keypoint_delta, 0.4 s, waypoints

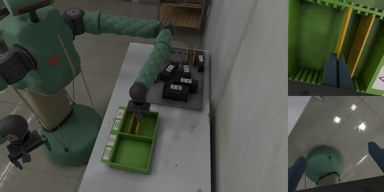R -428 870 444, 0 100 1, -75 0 -66, 110. L -18 1024 742, 0 100 0, -98 0 20, 2. Camera 1104, 1 75 66, 100 -1 0

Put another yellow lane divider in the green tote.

R500500500500500500500500500 L501519500504499500495499502
